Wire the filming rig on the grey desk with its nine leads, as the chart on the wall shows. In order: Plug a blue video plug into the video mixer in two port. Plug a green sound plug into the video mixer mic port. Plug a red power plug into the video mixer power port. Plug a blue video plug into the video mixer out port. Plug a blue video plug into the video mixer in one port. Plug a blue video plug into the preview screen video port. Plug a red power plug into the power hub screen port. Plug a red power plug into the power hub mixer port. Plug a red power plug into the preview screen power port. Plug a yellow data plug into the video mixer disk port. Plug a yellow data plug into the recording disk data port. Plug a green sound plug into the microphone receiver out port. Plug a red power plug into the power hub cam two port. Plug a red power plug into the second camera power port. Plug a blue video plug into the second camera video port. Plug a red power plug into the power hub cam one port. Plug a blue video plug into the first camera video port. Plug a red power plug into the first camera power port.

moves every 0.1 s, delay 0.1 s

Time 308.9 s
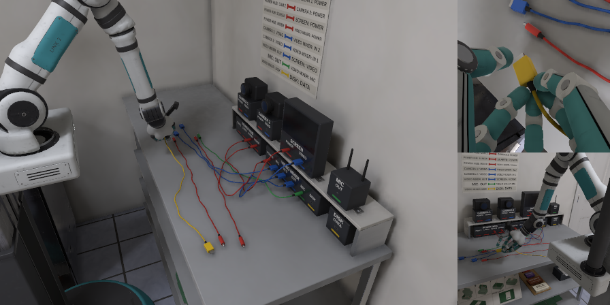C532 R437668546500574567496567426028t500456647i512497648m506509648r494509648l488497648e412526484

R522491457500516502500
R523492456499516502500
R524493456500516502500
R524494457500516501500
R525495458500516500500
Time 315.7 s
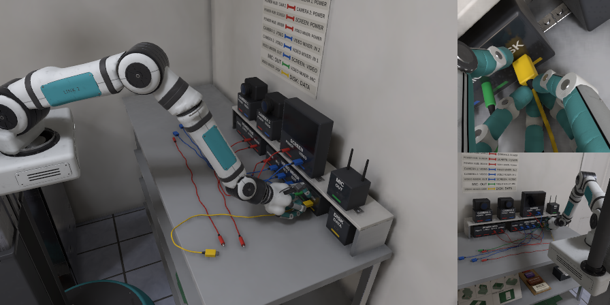C532 R558683456577555530449583479031t500456647i511497647m507510649r493511648l491497647e452565440

Rt500502500i504499500m501501499r498501499l495499501
Rt500503500i506498500m503503499r497503499l493498500
Rt500503500i508497499m504506499r495506499l492497500
Rt500500499i512495499m507510499r492510499l488495499
R496496499t500496500i514495500m510513500r490513500l485495500
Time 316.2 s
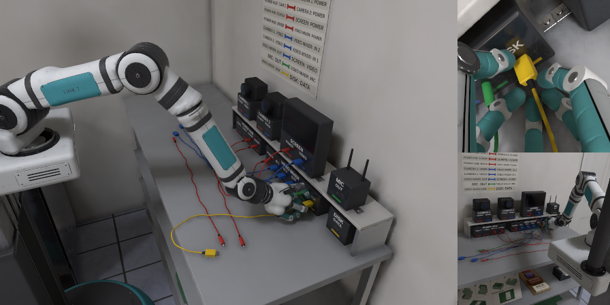C532 R558683456577555530449583479035t500459647i518495647m510514647r490515647l482495647e452564440

R494492498t500492500i514495500m510513500r491513500l485495500
R490484496t500490500i513496500m509512500r492512500l486495500
R486477495t500489500i512496500m508511500r492510500l488496500
R479471492t500492500i509497500m506508500r494508500l491497500
R473470490499499501500t500496500
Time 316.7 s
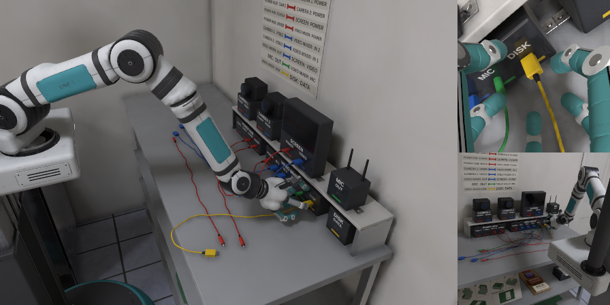C532 R553675454578555530449583479073t500446647i538488647m524532647r477532647l462488647e449557439

R471474488495495501500t500501500
R471480488491490500500
R470484487489487500500t500502500
R469485486489487501500t500502500
R468485484489487501500t500503500
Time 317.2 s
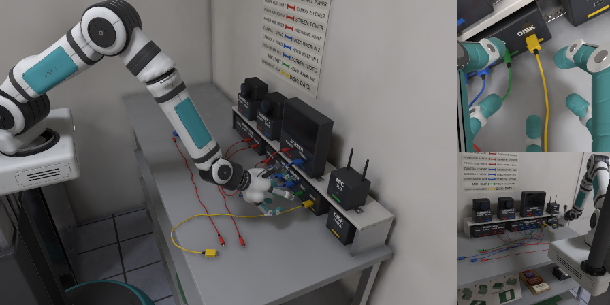C532 R538664447573560533454579460079t500446647i542487647m526535647r474535647l458487647e440541434

R468486484489487500500t500503500
R466487483489487500500t500503500
R465488482489487501500t500503500
R464489480489488501500t500503500
R463490479489488500500t500503500
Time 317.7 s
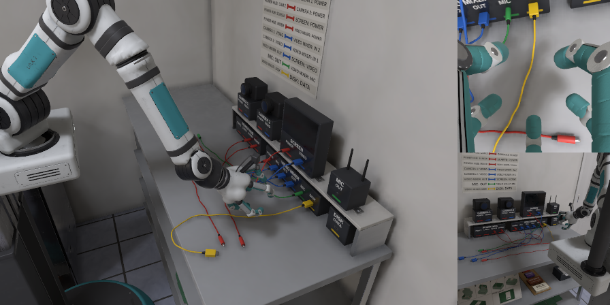C532 R519657437565567536466568435076t500450647i542487647m526535647r474535647l458487647e429529428

R461491477488487500500t500503500
R460492476488487501500t500503500
R460493476489488502500t500503500
R460494475489489502500t500503500
R460495474490490502500
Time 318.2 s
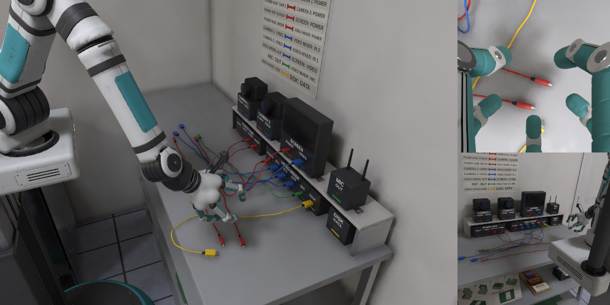C532 R498653423556575535484551416073t500455647i542487647m526535647r474535647l458487647e416520423

R460496473490490502500
R461498473490490502500
R464499474491491502500
R477499484495495502500
R492500495
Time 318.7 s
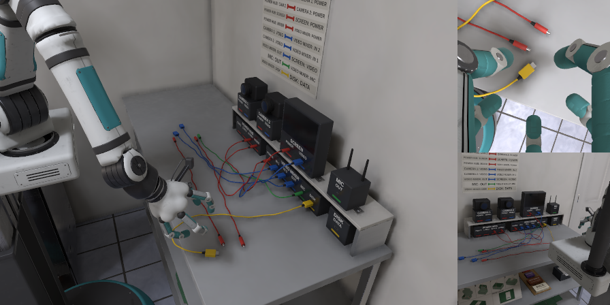C532 R478651408549582530498536407072t500456647i542487647m526535647r474535647l458487647e404514420

hold
hold
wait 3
R500500500
hold
hold
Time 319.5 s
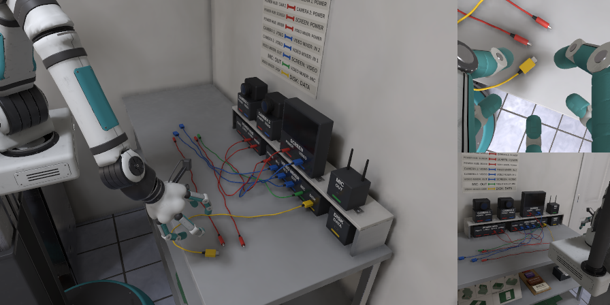C532 R478652408548582530498535406072t500456647i542487647m526535647r474535647l458487647e403514419

hold
B500498500
B500494500
R499500499 B499488500
B499481499
B499475499
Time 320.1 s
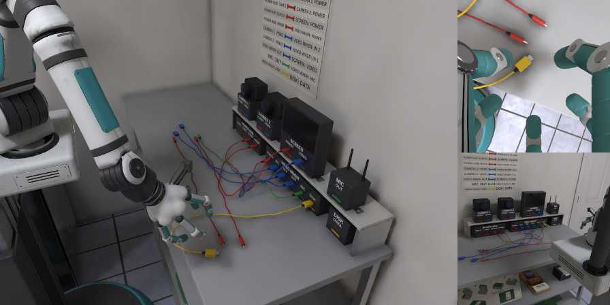C532 R479652405548582530498535406072t500456647i542487647m526535647r474535647l458487647e404514417

B499469499
B498464499
B498458499
B498453499
B498449499
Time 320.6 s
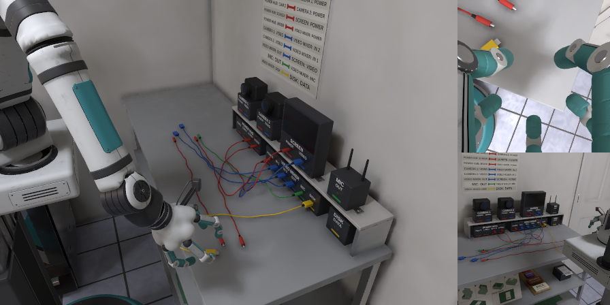C532 R486652386549582530498535406072t500456647i542487647m526535647r474535647l458487647e411514400

B498446498
B497442498
B497439498
B497437499
B497436498
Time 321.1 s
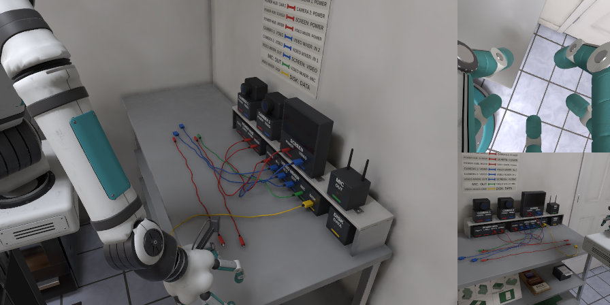C532 R497652355549582530497535406072t500456647i542487647m526535647r474535647l458487647e422514371

B497435498
B497434498
B497434498
B497436498
B497438499
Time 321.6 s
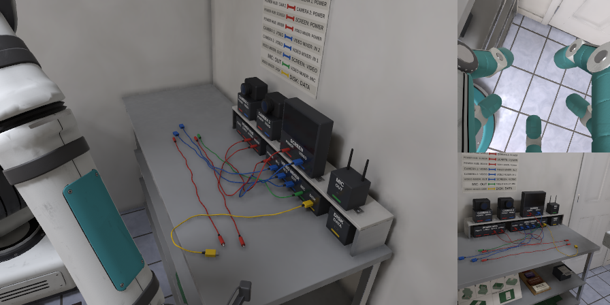C532 R510652320549582529497535407072t500456647i542487647m526535647r474535647l458487647e434514336

B498440499
B498442498
B497446498
B497450499
B498455499
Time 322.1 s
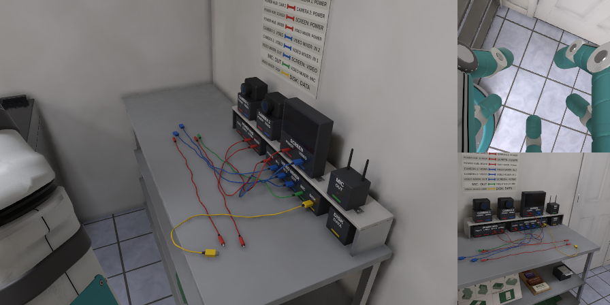C532 R521652289549582529496536407072t500456647i542487647m526535647r474535647l458487647e446514305

B499460499
B499465499
B498470499
B498476499
B499483499
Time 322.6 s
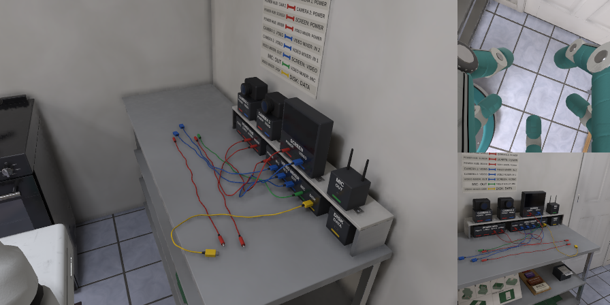C532 R528652270549582529496536407072t500456647i542487647m526535647r474535647l458487647e453514285

B500489500
hold
hold
hold
hold
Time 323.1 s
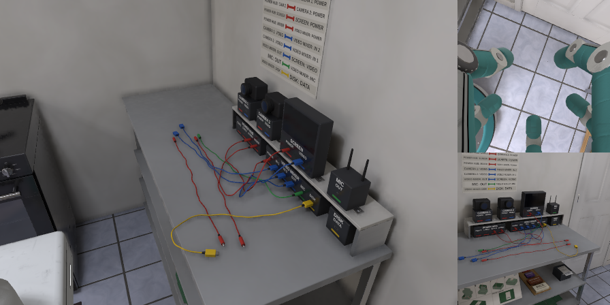C532 R529652267549582529496535407072t500456647i542487647m526535647r474535647l458487647e455514280

hold
R494498512494486499500
R488497525488472498500
R486497534486467497500
R485498538487466497500
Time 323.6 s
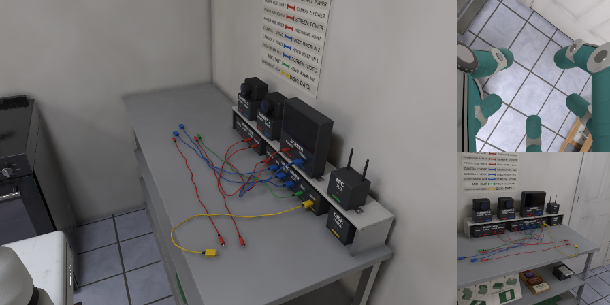C532 R525651274543585532522524406072t500456647i542487647m526535647r474535647l458487647e454513283

R484499540489465497500
R483500542491465498500
R483500544492465498500
R484500544492465497500
R485501545493465497500
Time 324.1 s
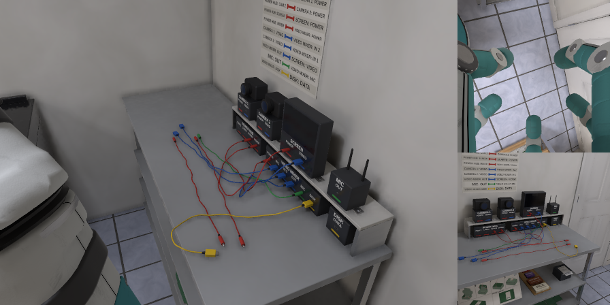C532 R515652297525589537578504438072t500456647i542487647m526535647r474535647l458487647e450509293

R485502545494465497500
R485503544495464497500
R487502543495464496500
R488502542496465496500
R488502542496465496500
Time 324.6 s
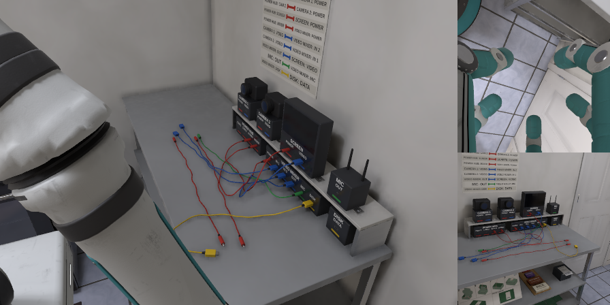C532 R506653321506593537600493502072t500456647i542487647m526535647r474535647l458487647e450508302

R489503542497464495500
R489503543498464495500
R490504543498465495500
R491504542498465495500
R491504542498464495500
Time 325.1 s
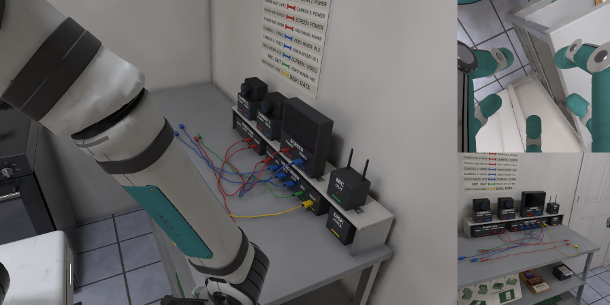C532 R499656345491595529575487565072t500456647i542487647m526535647r474535647l458487647e452509313

R491505543499464494500
R492505543500465494500
R492505543500465494500
R492505544500465494500
R492506544500465494500
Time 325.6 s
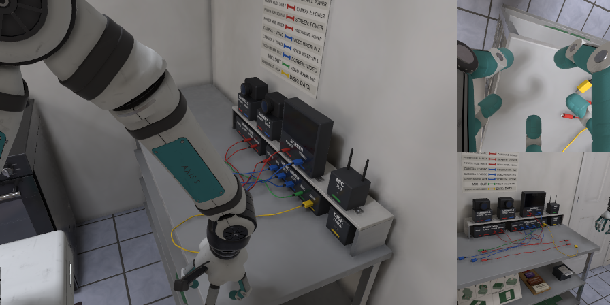C532 R494659369486597518514484598072t500456647i542487647m526535647r474535647l458487647e455512327

R492507544500465493500
R492507543500465493500
R491508542501465493500
R491509541501465494500
R492509540500465494500
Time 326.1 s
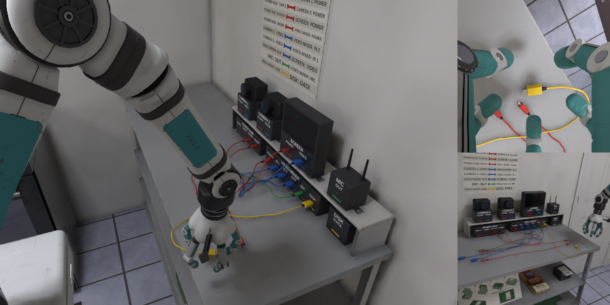C532 R488664393489599509447487584072t500456647i542487647m526535647r474535647l458487647e455518343

R492510538500465493500
R492512533500465493500
R492513529499465494500
R492514523498465494500
R493515516498467495500
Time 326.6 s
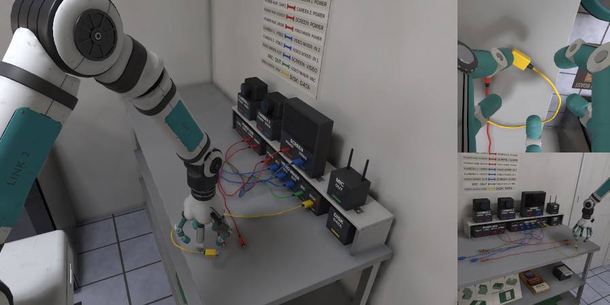C532 R484671412497600502405497531072t500456647i542487647m526535647r474535647l458487647e453526357

R496514507499480497500
R499511501500494498500
R500506498
R499501498500500500500
R499499499
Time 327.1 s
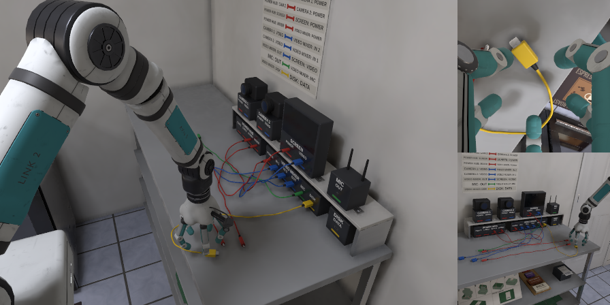C532 R483677415501600500400501507072t500456647i542487647m526535647r474535647l458487647e452531364

hold
Ri489503500m493491500r507491500l511503500
Ri492502502r506491501l508502502
Ri492502502m493491500r507491500l508503502
Ri491503501m495494499r505493499l509503501
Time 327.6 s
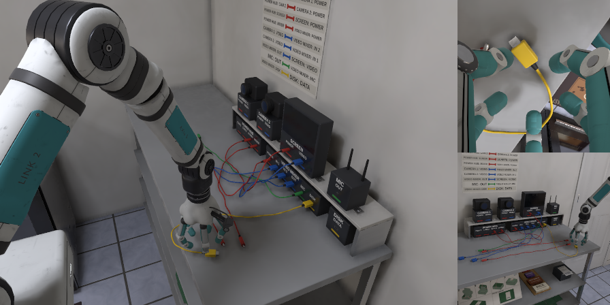C532 R483677415501600500400501506060t500456647i535489648m521528647r479529647l465488648e452531364

Ri489504499l511504499
Ri488504498l512504498
Ri491503498
Rm500499500
hold
